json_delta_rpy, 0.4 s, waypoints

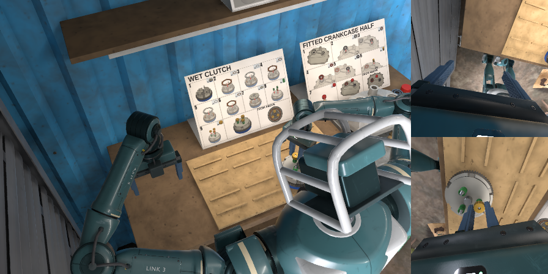R 421 -187 106, 0 -1 -100, 93 38 0, 24. L 337 319 337, 0 -1 -100, 0 -100 1, 110. Base. Camera -271 389 1126, 65 -23 -73, -39 -92 -6

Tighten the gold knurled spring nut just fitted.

{"right": {"position": {"x": -0.9, "y": 0.4, "z": 1.5}, "rotation": {"roll": 0.0, "pitch": 0.0, "yaw": -34.6}, "grip": 0.14}, "left": {"position": {"x": -0.6, "y": -0.8, "z": 0.9}, "rotation": {"roll": 0.4, "pitch": 0.1, "yaw": 0.0}}, "base": {"forward": -0.8, "left": -0.1, "turn_left": 0.0}}
